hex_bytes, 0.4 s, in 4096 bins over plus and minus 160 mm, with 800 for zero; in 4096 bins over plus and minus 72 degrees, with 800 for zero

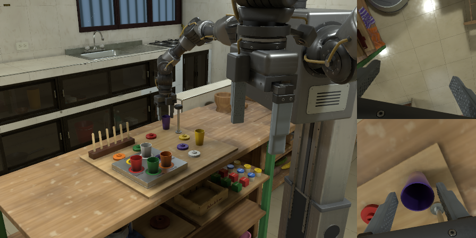R -69 597 1646, 0 100 0, 86 0 51, 61. L 114 187 462, 0 100 0, 27 0 -96, 110. Base. Camera 677, 0 35 94, 100 0 0

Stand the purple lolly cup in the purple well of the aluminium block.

7FA7FD82B8008008009D3800800800800800800000800800800
